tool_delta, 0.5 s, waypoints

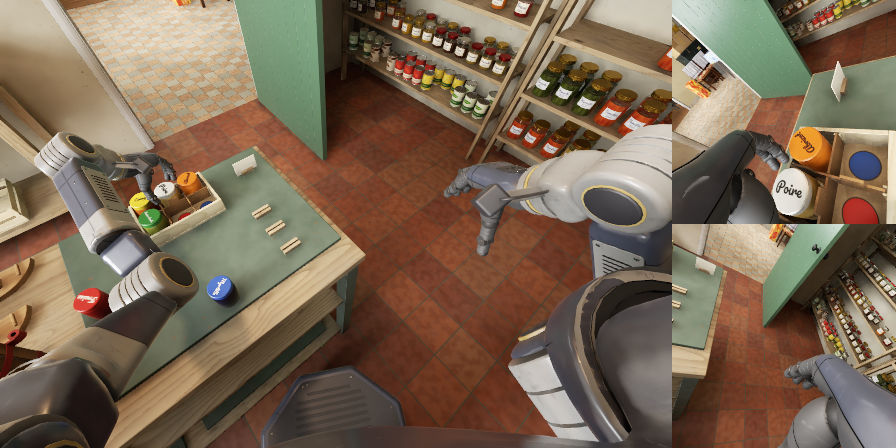R 215 379 269, 0 100 0, -18 0 98, 96, tips 15 -12 123, 21 106 124, 4 106 125, -13 107 122, -28 104 102. L -450 555 490, 0 100 0, -8 0 -100, 67, tips 15 -6 124, 24 -87 125, 6 -87 125, -10 -40 63, -22 -39 56. Base. Camera 1428, 0 83 56, 100 0 0

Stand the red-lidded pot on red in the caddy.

R500500500500500500500 L500500487500500500501t500500500i500500500m500500500r500500502l501500504 B500500500
